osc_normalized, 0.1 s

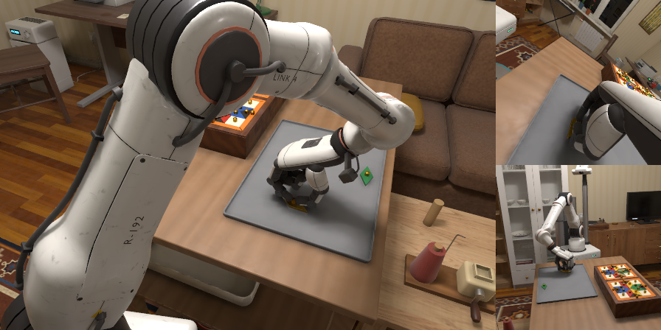R 482 -270 12, 0 0 -100, 41 91 0, 0, tips 24 52 154, 26 79 156, 9 62 102, -14 58 91, -30 56 82. Base. Camera -87 -218 578, 77 8 -63, 13 -99 3

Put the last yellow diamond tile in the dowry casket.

[-0.001, 0.000, 0.010, 0.000, 0.000, 0.000, 0.99, 0.000, 0.000, 0.000, 0.000, 0.000, 0.000, 0.000, 0.000, 0.000, 0.000, 0.000, 0.000, 0.000, 0.000, 0.000, 0.000, 0.000, 0.000]
